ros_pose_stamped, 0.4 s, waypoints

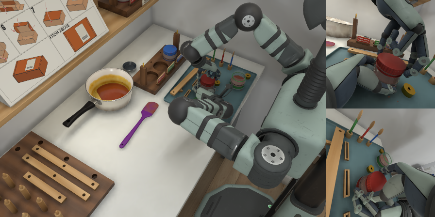R 430 -210 71, -3 1 -100, -73 -68 2, 63, tips 14 6 105, 20 81 107, 5 81 106, -9 37 46. L 426 -205 25, 25 -88 -40, -96 -27 -1, 62, tips 13 0 105, 20 -78 107, 6 -72 105, -9 -36 46. Base. Camera 116 724 971, 32 -57 -76, -85 -52 3
right_pose: {position: {x: 0.4300, y: -0.2097, z: 0.0710}, orientation: {x: 0.916, y: -0.400, z: -0.015, w: 0.003}}
right_gripper: {position: 0.0629}
right_thumb: {thumb_x: 0.0138, thumb_y: 0.0057, thumb_z: 0.1046}
right_index: {index_x: 0.0197, index_y: 0.0812, index_z: 0.1065}
right_middle: {middle_x: 0.0045, middle_y: 0.0812, middle_z: 0.1059}
right_ring: {ring_x: -0.0090, ring_y: 0.0365, ring_z: 0.0464}
left_pose: {position: {x: 0.4264, y: -0.2048, z: 0.0248}, orientation: {x: 0.667, y: -0.507, z: 0.438, w: 0.327}}
left_gripper: {position: 0.0619}
left_thumb: {thumb_x: 0.0127, thumb_y: -0.0004, thumb_z: 0.1049}
left_index: {index_x: 0.0199, index_y: -0.0775, index_z: 0.1075}
left_middle: {middle_x: 0.0056, middle_y: -0.0721, middle_z: 0.1052}
left_ring: {ring_x: -0.0085, ring_y: -0.0360, ring_z: 0.0464}
base: {forward: 0.0000, left: 0.0000, turn_left: 0.000}

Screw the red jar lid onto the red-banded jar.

right_pose: {position: {x: 0.4248, y: -0.2082, z: 0.0713}, orientation: {x: 1.000, y: 0.004, z: -0.010, w: 0.007}}
right_gripper: {position: 0.0760}
right_thumb: {thumb_x: 0.0128, thumb_y: -0.0033, thumb_z: 0.1046}
right_index: {index_x: 0.0198, index_y: 0.0882, index_z: 0.1052}
right_middle: {middle_x: 0.0057, middle_y: 0.0848, middle_z: 0.1059}
right_ring: {ring_x: -0.0090, ring_y: 0.0346, ring_z: 0.0532}
left_pose: {position: {x: 0.4264, y: -0.2041, z: 0.0251}, orientation: {x: 0.662, y: -0.509, z: 0.440, w: 0.331}}
left_gripper: {position: 0.0467}
left_thumb: {thumb_x: 0.0147, thumb_y: -0.0409, thumb_z: 0.0989}
left_index: {index_x: 0.0195, index_y: -0.0662, index_z: 0.1086}
left_middle: {middle_x: 0.0049, middle_y: -0.0521, middle_z: 0.1002}
left_ring: {ring_x: -0.0085, ring_y: -0.0351, ring_z: 0.0472}
base: {forward: -0.0006, left: 0.0000, turn_left: 0.000}
